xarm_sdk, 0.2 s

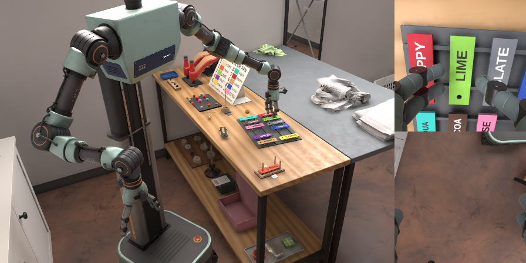R 347 -384 146, 0 0 -100, 0 100 0, 126, tips 0 -75 146, 12 74 147, -12 74 147. L 308 651 48, 1 -1 -100, 79 -61 1, 34, tips 0 26 145, 12 -25 147, -12 -25 147. Base. Camera 1056 -907 976, -55 66 -51, 79 60 -7
right.set_servo_cartesian([347.4, -383.7, 146.2, -180.0, -0.2, -180.0])
right.set_gripper_position(850)
right.move_thumb(0.0, -74.9, 145.6)
right.move_index(11.5, 73.7, 146.7)
right.move_middle(-11.5, 73.7, 146.7)
left.set_servo_cartesian([307.7, 651.0, 48.3, 179.6, 0.1, 52.3])
left.set_gripper_position(229)
left.move_thumb(0.0, 25.8, 145.4)
left.move_index(11.5, -25.2, 146.9)
left.move_middle(-11.5, -25.2, 146.5)
base.move(0.0, 0.0, 0.0)

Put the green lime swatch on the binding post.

right.set_servo_cartesian([346.7, -383.9, 146.2, -180.0, -0.2, -180.0])
right.move_index(11.5, 73.6, 146.8)
right.move_middle(-11.5, 73.6, 146.8)
left.set_servo_cartesian([306.3, 650.5, 47.8, 180.0, -0.1, 52.2])
left.set_gripper_position(230)
left.move_thumb(0.0, 25.6, 145.4)
left.move_index(11.5, -25.4, 146.8)
left.move_middle(-11.5, -25.7, 146.5)
